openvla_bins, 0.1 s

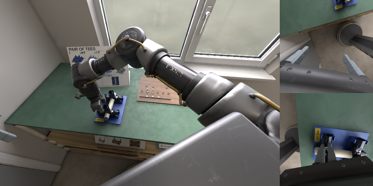R -231 100 666, 0 64 77, -24 -75 62, 10. L -420 100 334, 0 63 78, 82 44 -36, 110. Base. Camera 655, 0 -63 -77

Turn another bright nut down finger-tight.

127 128 129 128 139 140 21 128 128 128 128 128 128 255 128 128 128
